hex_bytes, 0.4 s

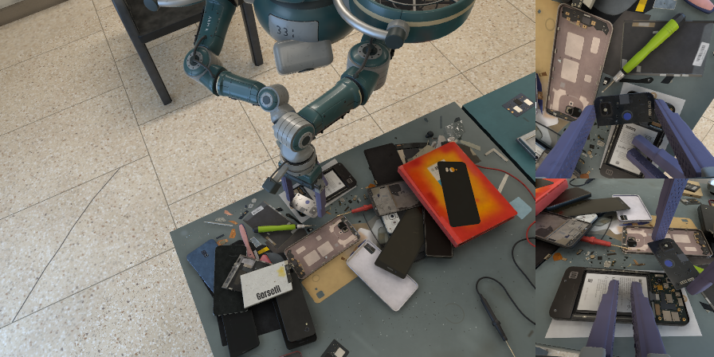R 14 884 495, 41 53 -74, -88 0 -48, 14. L -19 856 432, 4 99 -14, -80 12 58, 73. Camera 1665, -10 86 50, 99 12 0

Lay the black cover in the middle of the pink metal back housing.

8007FF800800800800D248A573F7CE91991A4E1400
